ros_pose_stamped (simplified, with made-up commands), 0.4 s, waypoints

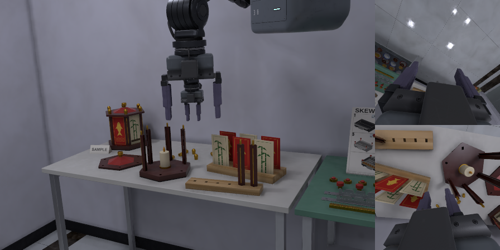R 181 -525 259, 0 0 -100, 89 -46 0, 38. L 440 330 462, 0 0 -100, 94 -34 0, 94. Base. Camera 681 1125 628, -27 -94 -23, -96 29 -5
right_pose: {position: {x: 0.1814, y: -0.5245, z: 0.2595}, orientation: {x: -0.853, y: -0.522, z: -0.001, w: 0.001}}
right_gripper: {position: 0.0379}
left_pose: {position: {x: 0.4401, y: 0.3296, z: 0.4620}, orientation: {x: -0.819, y: -0.573, z: 0.000, w: 0.000}}
left_gripper: {position: 0.0940}
base: {forward: 0.0000, left: 0.0000, turn_left: 0.000}

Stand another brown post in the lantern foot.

right_pose: {position: {x: 0.1456, y: -0.4345, z: 0.2633}, orientation: {x: -0.963, y: -0.268, z: -0.001, w: -0.001}}
left_pose: {position: {x: 0.4399, y: 0.3295, z: 0.4619}, orientation: {x: -0.819, y: -0.573, z: 0.000, w: 0.000}}
base: {forward: -0.0001, left: -0.0002, turn_left: 0.000}
